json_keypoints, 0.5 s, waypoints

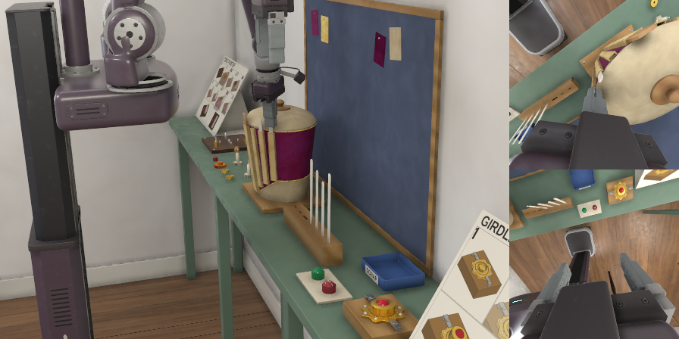R 313 -260 525, 0 0 -100, 0 -100 0, 94. L 430 239 265, 6 14 -99, 66 74 14, 1. Base. Camera -20 -1634 726, 20 93 -30, 98 -22 -3
{"right": {"points": [313.3, -259.6, 644.8, 313.2, -202.5, 524.8, 313.2, -316.5, 524.8]}, "left": {"points": [423.2, 222.2, 383.5, 436.8, 246.8, 266.4, 422.9, 231.0, 263.4]}, "base": [0.0, 0.0, 0.000]}

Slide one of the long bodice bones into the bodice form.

{"right": {"points": [314.5, -258.4, 644.9, 314.4, -201.5, 524.8, 314.4, -315.5, 524.9]}, "left": {"points": [423.9, 223.2, 386.8, 441.1, 252.0, 270.4, 419.9, 228.1, 265.9]}, "base": [0.0, -0.1, 0.000]}
